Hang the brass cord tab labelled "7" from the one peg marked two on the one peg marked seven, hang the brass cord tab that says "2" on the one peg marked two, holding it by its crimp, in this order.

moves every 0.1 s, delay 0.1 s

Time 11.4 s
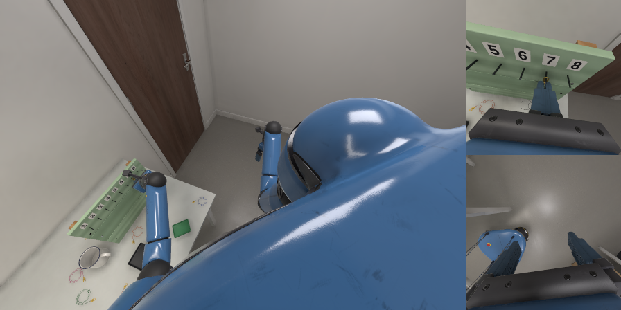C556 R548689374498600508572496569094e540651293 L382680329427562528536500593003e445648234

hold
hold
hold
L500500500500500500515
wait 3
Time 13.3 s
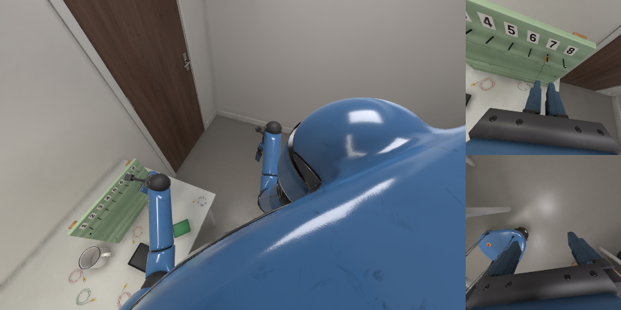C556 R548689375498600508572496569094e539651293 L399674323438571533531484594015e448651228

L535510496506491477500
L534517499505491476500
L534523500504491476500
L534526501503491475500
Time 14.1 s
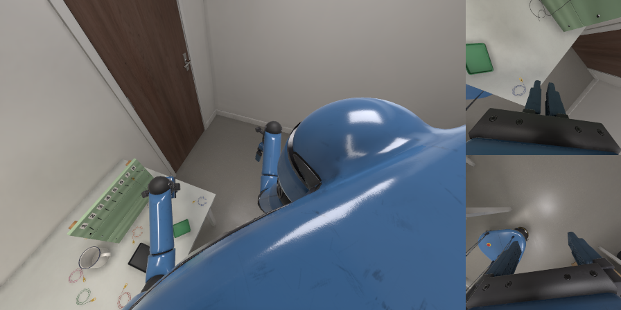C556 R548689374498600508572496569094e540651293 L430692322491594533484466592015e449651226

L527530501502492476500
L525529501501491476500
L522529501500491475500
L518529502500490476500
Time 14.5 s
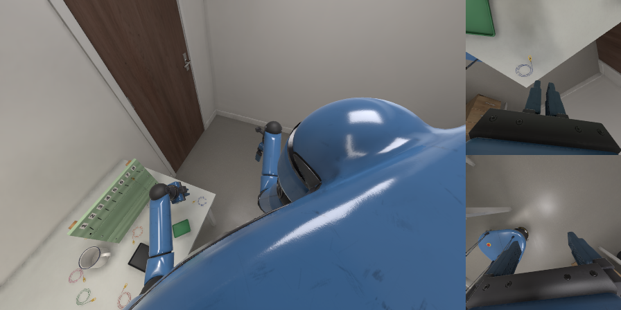C556 R548689374498600508572496569094e540651293 L442706323522591535460475588015e448652224

L514529502499489477500
L510529501498489478500
L505529501498491482500
L502527500499494487500
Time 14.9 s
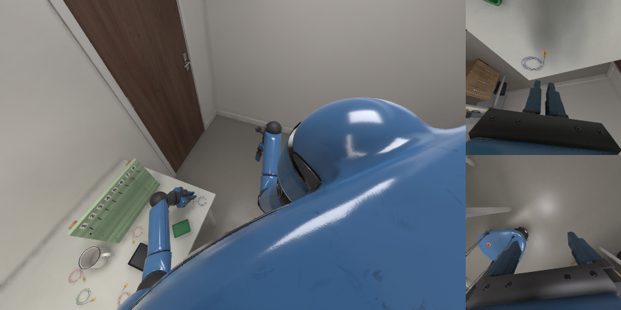C556 R548689374498600508572496569094e540651293 L448719323545580539441494581015e445651227

L501520499499497494500
L500513500
L500506500500500500500
hold
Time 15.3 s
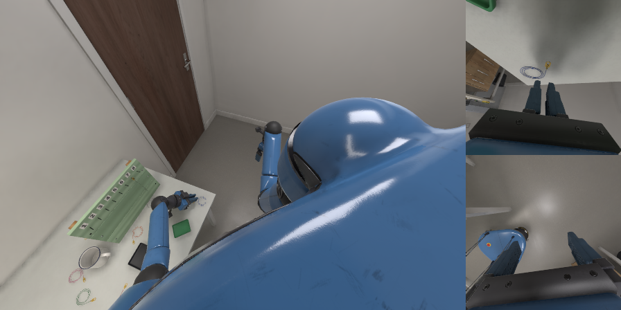C556 R548689374498600508572496569094e540651293 L448727323551577540438500578015e443649231

hold
L499504499
L499509499
L498512500
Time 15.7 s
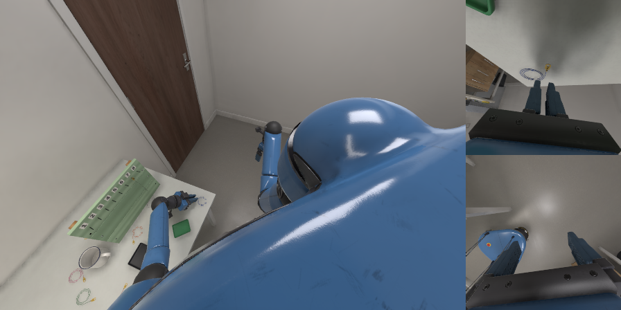C556 R548689374498600508572496569094e540651293 L448728323551577540438500578015e443649232

L498515499
L499512499
L500507500
L500503499
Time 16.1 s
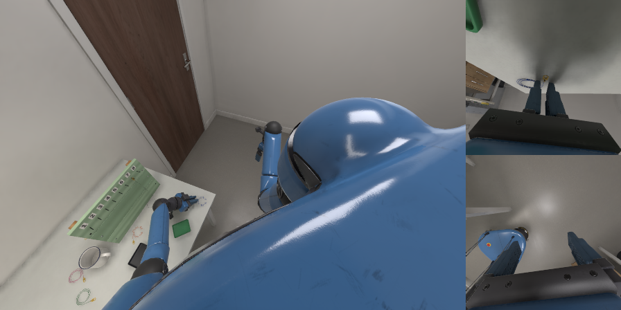C556 R548689374498600508572496569094e540651293 L447734323551576540438500578015e441647235

L500501499
hold
hold
L500501500500500500497
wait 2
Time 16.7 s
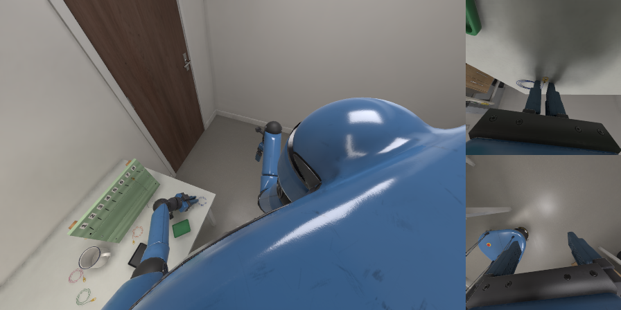C556 R548689375498600508572496569094e540651293 L447734323551576540438500578015e441647236

L501501500500500500497
hold
L501501500500500500497
hold
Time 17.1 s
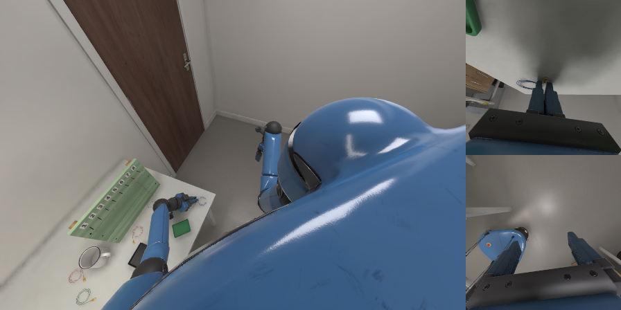C556 R548689375498600508572496569094e540651293 L447734323551576540438500578008e441647236

L500501500
hold
hold
L500497500
L500491500
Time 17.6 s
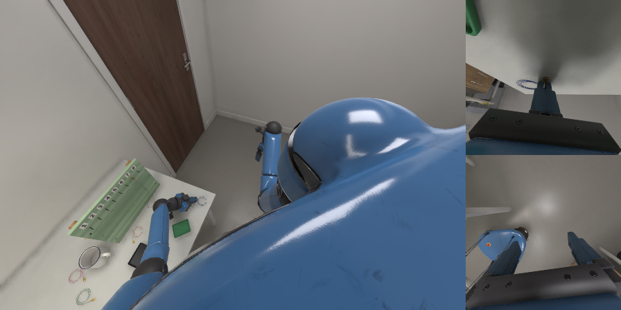C556 R548689375498600508572496569094e540651293 L447734323551576540438500578003e441647236

L500481500
L500474500500500501500
L499470499501503506500
L497468498502507512500
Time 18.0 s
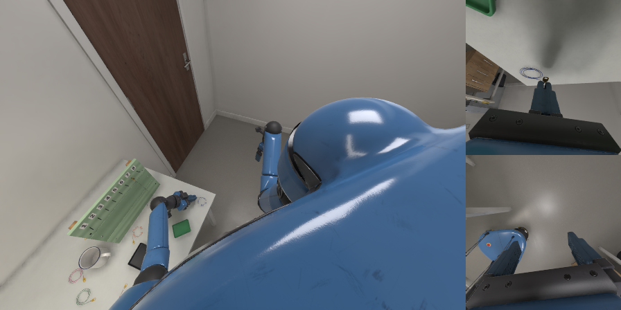C556 R548689374498600508572496569094e540651293 L447725323549577540438498579003e443649231

L492469493502511517500
L486470488502512520500
L479470482501512520500
L473470477500512521500
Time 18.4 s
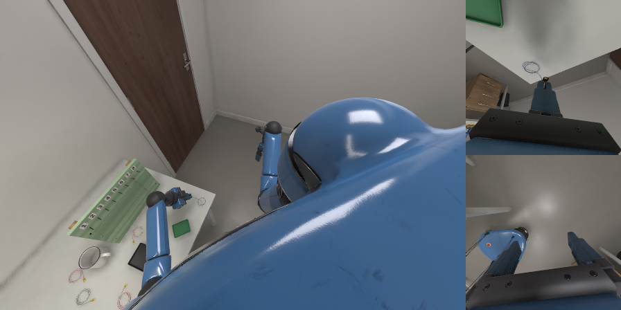C556 R548689374498600508572496569094e540651293 L442711319533587536454481587003e446652223

L468472474500511521500
L465474472499509520500
L463475471499508520500
L463476470500507520500
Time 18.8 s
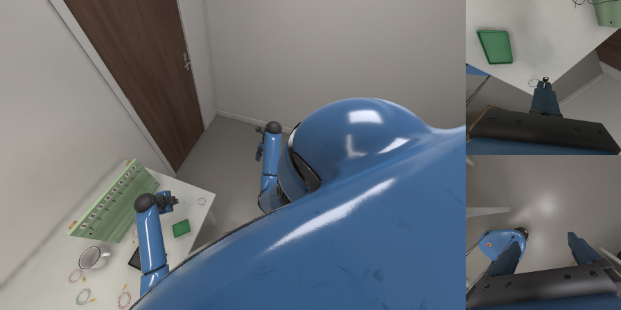C556 R548689375498600508572496569094e540651293 L427698307509594533476470592003e449653215

L464477469499507519500
L464478468498507519500
L463478468497507520500
L463478468496507521500
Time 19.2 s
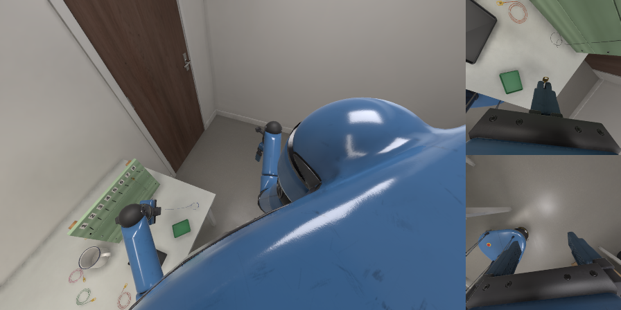C556 R548689374498600508572496569094e540651293 L411688293485594532495467594003e452654206

L463479468495507522500
L462480470493507522500
L463483475492508522500
L463487481491508522500
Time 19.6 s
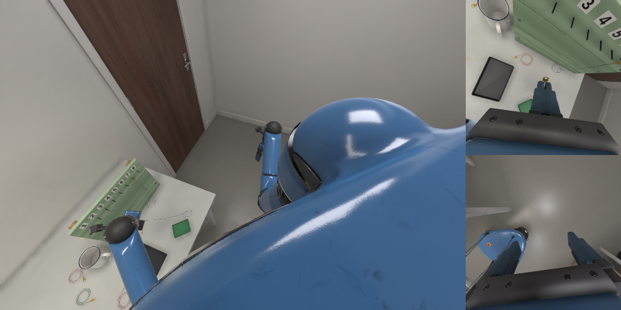C556 R548689375498600508572496569094e540651293 L395678280459587528515476596003e455654199

L462493490490509521500
L462497499490511518500
L467502505493509513500
L473505508497506508500
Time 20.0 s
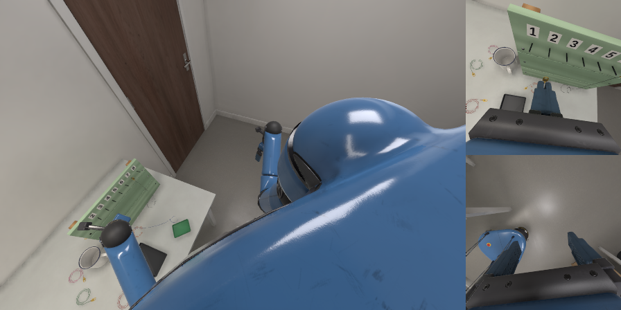C556 R548689375498600508572496569094e540651293 L379675277439576524533496594003e456654198

L481506507
L489504505499501501500
L495501502
hold
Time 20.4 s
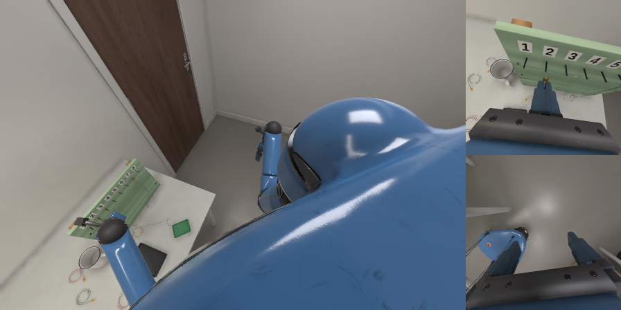C556 R548689374498600508572496569094e540651293 L372677279437573525537500593003e454654201

L500500500
hold
hold
hold
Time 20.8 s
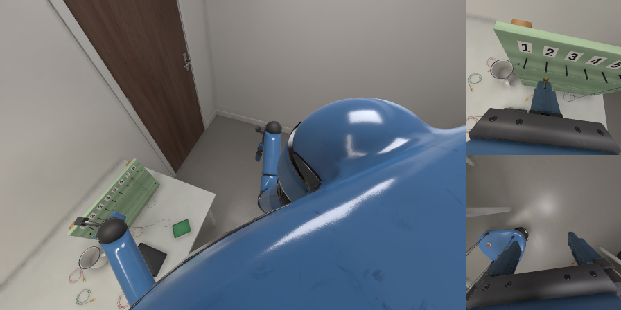C556 R548689374498600508572496569094e540651293 L372677279437573525537500593003e454654202

hold
hold
hold
hold
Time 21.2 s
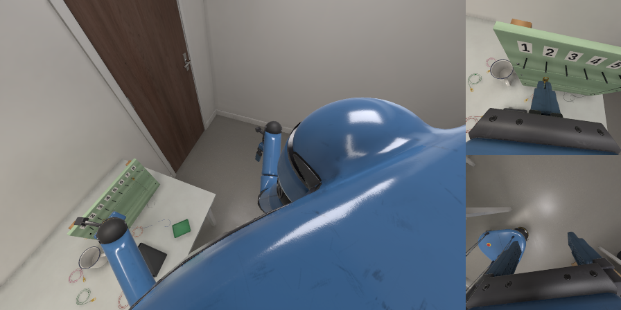C556 R548689374498600508572496569094e540651293 L372677279437573525537500593003e454654202

hold
L497500500
L494501501
L493501502
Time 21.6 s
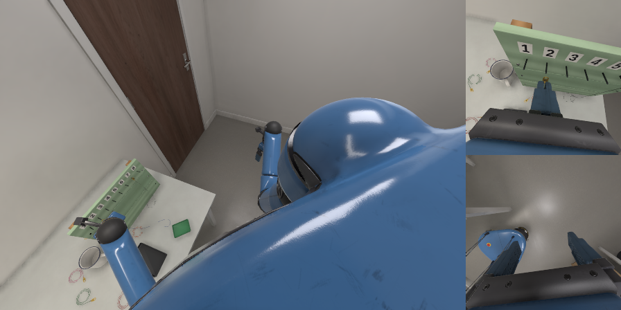C556 R548689374498600508572496569094e540651293 L371678280437573525537500593003e454654202

L493501502
L493502502
L493502503
L493502503
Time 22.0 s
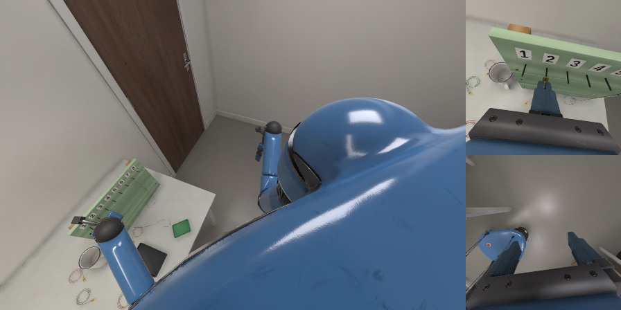C556 R548689374498600508572496569094e540651293 L367678281437573525537500593003e452654204

L494502502
L497501501
hold
L500500500
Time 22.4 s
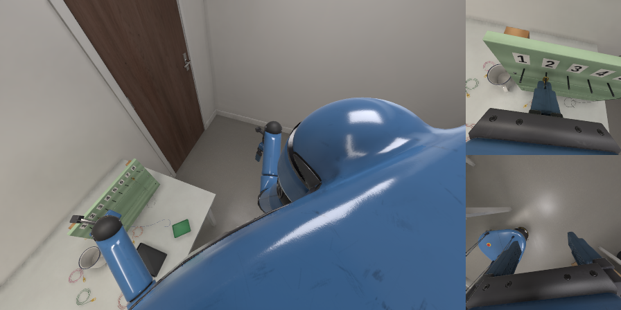C556 R548689374498600508572496569094e540651293 L365679282437573525537500593003e451654206

hold
L500500500500500500515
hold
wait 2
L501499499
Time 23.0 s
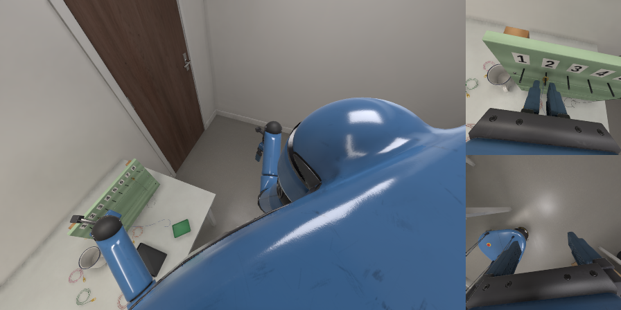C556 R548689374498600508572496569094e540651293 L365679282437573525537500593018e451654206

L503497498
L507495497
L514492495
L521490492500500500540
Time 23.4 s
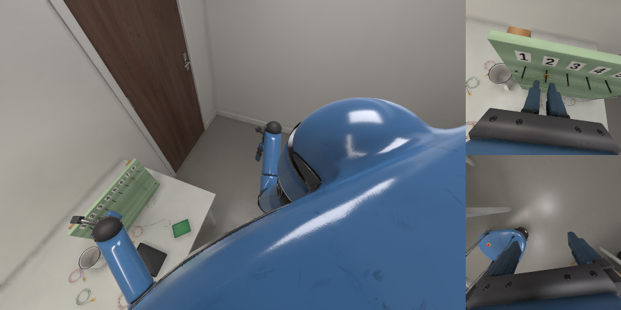C556 R548689374498600508572496569094e540651293 L368678280437573525537500593018e452654205

L528490489500500500540
L533492487500500500540
L531495488500500500540
L525496490500500500536
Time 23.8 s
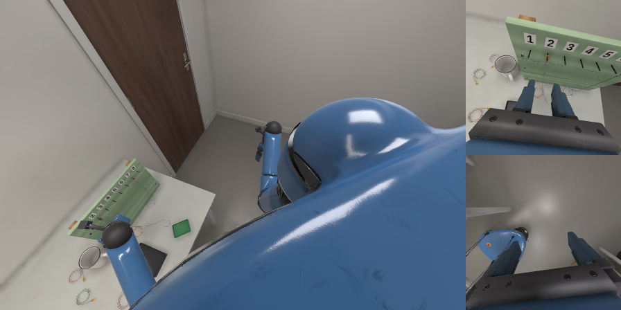C556 R548689374498600508572496569094e540651293 L381674276436573525537500593042e457654197

L517498493
L510499496
hold
L501500500
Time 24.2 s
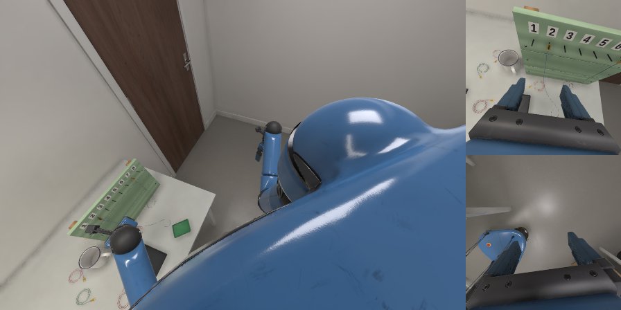C556 R548689375498600508572496569094e540651293 L387673273437573525537500593071e460653190

hold
hold
hold
hold
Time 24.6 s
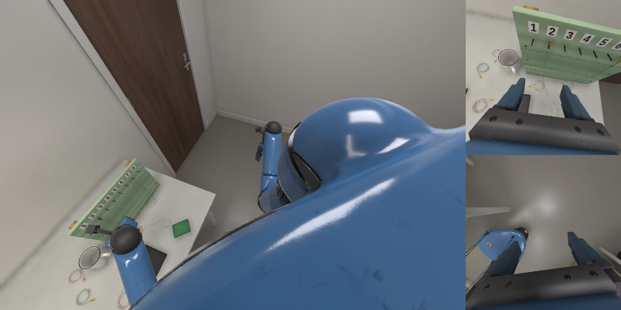C556 R548689374498600508572496569094e540651293 L388673273437573525537500593071e460653190

hold
hold
hold
hold
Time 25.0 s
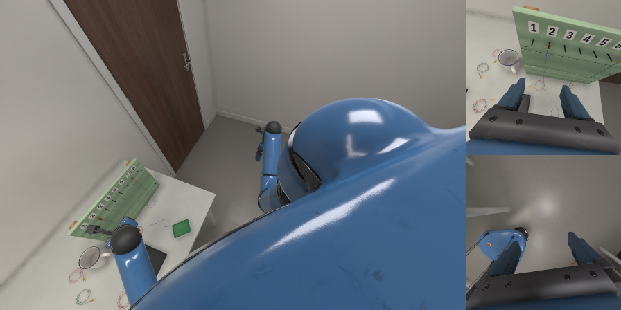C556 R548689374498600508572496569094e540651293 L388673273437573525537500593071e460653190

done
